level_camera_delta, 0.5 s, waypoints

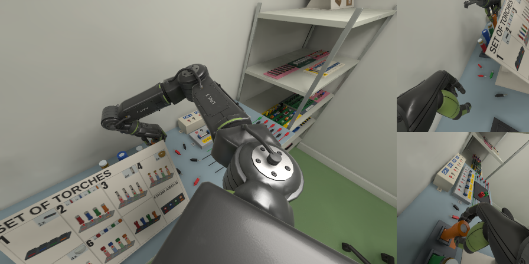R -194 494 438, 1 100 0, 87 -1 50, 31, tips 15 24 124, 24 70 125, 6 69 125, -10 42 56, -22 42 51. L -557 386 24, 0 100 0, -2 0 -100, 13, tips 15 -27 124, 15 -66 125, 7 -44 74, -10 -40 66, -21 -39 60. Base. Head -59 44. Camera 618, 0 70 72, 100 0 0

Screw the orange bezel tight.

R500500500500490500510t500495500i500506500m500506500r500499500l501499500 L500500500500500500499t500500500i499500500m500500500r500500500l500500500 B500500500 E501500
